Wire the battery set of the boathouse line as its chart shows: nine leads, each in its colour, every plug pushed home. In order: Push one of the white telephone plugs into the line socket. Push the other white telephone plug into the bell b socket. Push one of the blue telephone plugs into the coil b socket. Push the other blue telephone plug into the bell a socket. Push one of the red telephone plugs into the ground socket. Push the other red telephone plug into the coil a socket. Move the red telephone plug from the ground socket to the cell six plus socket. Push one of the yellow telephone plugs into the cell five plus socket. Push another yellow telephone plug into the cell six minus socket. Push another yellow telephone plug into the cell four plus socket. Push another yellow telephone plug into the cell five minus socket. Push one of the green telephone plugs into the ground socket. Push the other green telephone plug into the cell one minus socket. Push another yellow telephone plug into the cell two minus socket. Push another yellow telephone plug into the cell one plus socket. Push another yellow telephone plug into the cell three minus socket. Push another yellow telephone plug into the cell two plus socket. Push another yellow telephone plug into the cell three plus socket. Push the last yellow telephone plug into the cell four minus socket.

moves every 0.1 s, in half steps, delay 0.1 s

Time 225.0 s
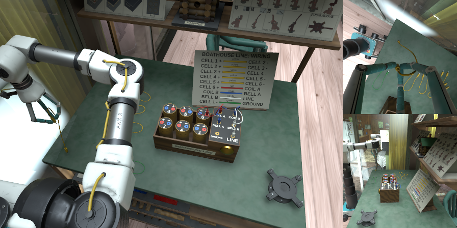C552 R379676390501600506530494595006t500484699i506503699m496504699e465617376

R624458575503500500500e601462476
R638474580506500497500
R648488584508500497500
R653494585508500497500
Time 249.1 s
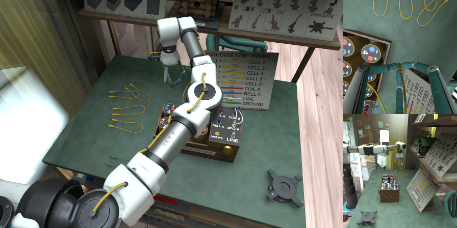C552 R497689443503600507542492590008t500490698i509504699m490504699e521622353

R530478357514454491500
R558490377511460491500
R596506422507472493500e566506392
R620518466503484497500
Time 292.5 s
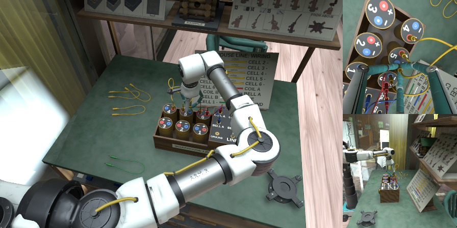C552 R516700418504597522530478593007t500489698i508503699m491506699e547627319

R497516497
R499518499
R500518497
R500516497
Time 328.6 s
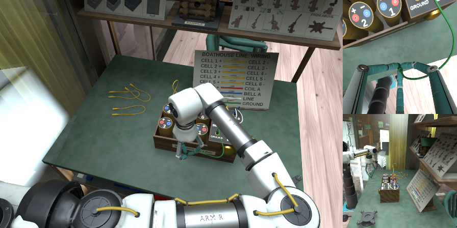C552 R510695356503600500537499407008t500489698i509504699m491505700e555629282

R528452561469594510500
R533464574462590506500i489498497e489496601
R537478590462578503500e480496617
R539492609465562500500e469494632
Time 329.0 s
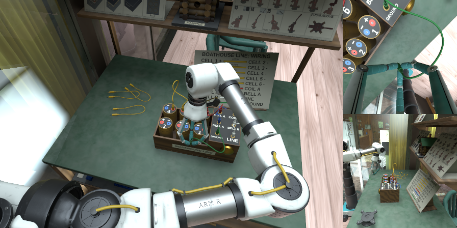C552 R514687366492598483485482403008t500488698i509504699m491505700e554628294

R537510623476542500500
R534528626t500501500
R525544609497510497500i489498496
R518556578
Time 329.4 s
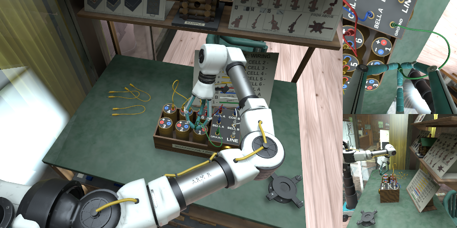C552 R520689385485595472463468413008t500488698i509504699m491505700e548627316

R509552546
R505534521503498497500
hold
hold
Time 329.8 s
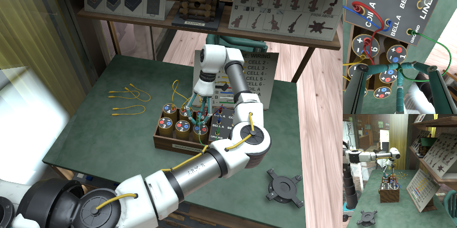C552 R523697394486595472462468413008t500488698i509504699m491505700e544630325

hold
hold
hold
R496504499499500499500t500503499i486497495m514496495
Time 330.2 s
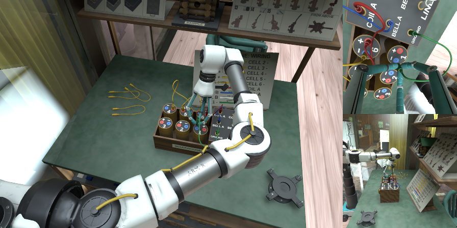C552 R523697394487595472462469413008t500488698i509504699m491505700e544630325

R496512499i485496495m515495495
R496516499
R497514500499500499500i486497495m514496495
R499512499
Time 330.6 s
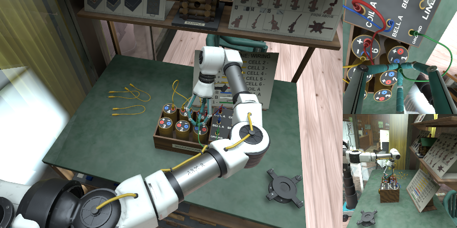C552 R523699394487595471462469413008t500488698i508504699m492505700e543631326

R497514497
R497516497
R497516497
R499516499
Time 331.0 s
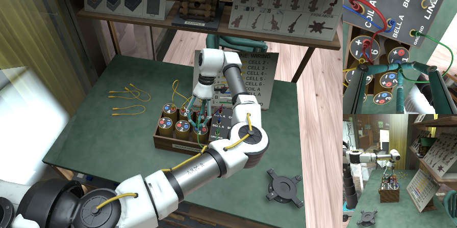C552 R523701394487595471462468413008t500489697i508504699m492506700e543631326

R499516499
hold
R500508497t500502500
hold
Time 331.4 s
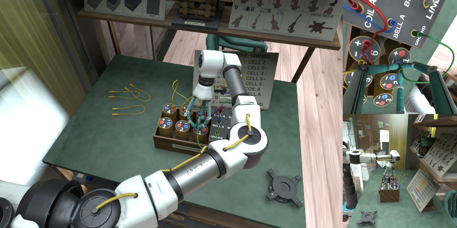C552 R523703394487595471462468413008t500489697i508505699m492506700e543632326

hold
R501506499499500504500t500508498i478492491m522490491
R503504500497500506500t500516494i469487485m532485485
R501506499497500506500t500516493i469486484m532484484
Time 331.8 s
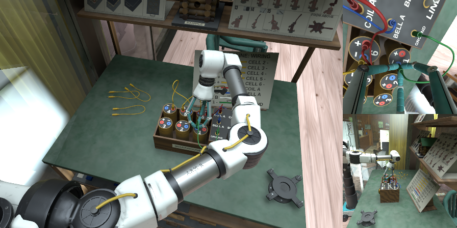C552 R523703394486595471463468413007t500491697i508505699m492507700e543632326

Rt500515494i469486484
R499510499t500517494i472482486m530479484
R500514497t500516494
R500518497
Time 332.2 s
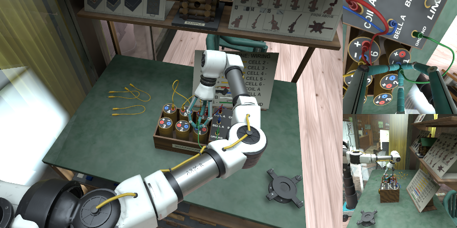C552 R523703394484594470463466413006t500492697i507505699m492507700e543633327

R500522497
R500524497
R500526497
hold
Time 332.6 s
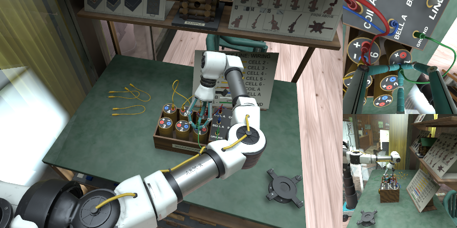C552 R523704394484594470463466413006t500492696i507505698m492507700e543633327

hold
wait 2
R500508497t500513495i475484488m527481486
R500498497t500504499i488492494m514489493
R500496497t500494502i502500499m498498498
